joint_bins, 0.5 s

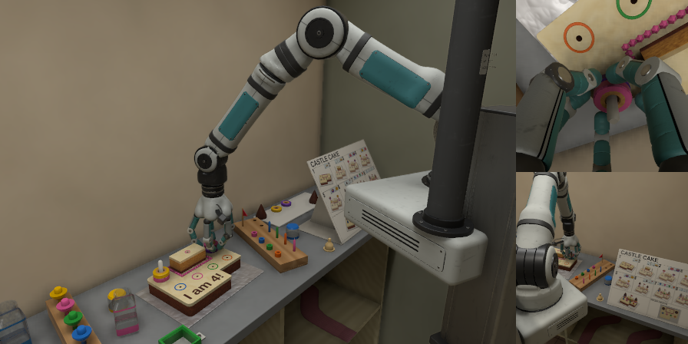R joints -46 50 92 0 38 15, 461 420 926, 0 0 -100, 85 52 0, 51, tips 0 -14 147, 19 -6 146, 26 36 146, -25 34 147, -19 -6 147. Torso joints 809. Camera -439 674 1441, 87 -37 -31, -40 -92 -1

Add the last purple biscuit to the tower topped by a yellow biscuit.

137 110 136 128 138 118 83 128 128 128 128 128 128 128 128 128 128 128 128 128 128 128 128
